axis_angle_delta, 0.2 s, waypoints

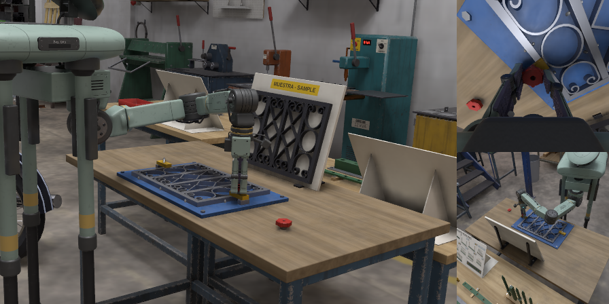R 408 -448 903, 0 0 -100, 80 59 0, 37. Base. Camera -885 -1420 1359, 77 60 -22, 62 -78 4

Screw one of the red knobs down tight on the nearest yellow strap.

position: 0.1 -0.1 0.0; rotation: 0.00 0.00 -1.00 8.5; gripper: 0.0
base: 0.0 0.0 0.0
